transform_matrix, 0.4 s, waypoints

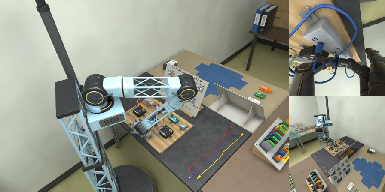R 305 182 64, 13 68 -73, -98 17 -1, 5, tips 0 -15 159, 30 94 177, 0 13 161, -30 94 176. Camera 100 -960 1393, 17 74 -66, 94 -32 -11
matrix: -0.118 -0.985 0.127 0.305 -0.716 0.173 0.677 0.182 -0.688 -0.011 -0.725 0.064; gripper: 0.005; thumb: 0.000 -0.015 0.159; index: 0.030 0.094 0.177; middle: 0.000 0.013 0.161; ring: -0.030 0.094 0.176

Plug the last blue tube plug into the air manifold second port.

matrix: -0.129 -0.985 0.117 0.305 -0.723 0.174 0.668 0.182 -0.678 0.002 -0.735 0.058; gripper: 0.000; thumb: 0.000 -0.001 0.150; index: 0.030 0.094 0.176; middle: 0.000 -0.010 0.146
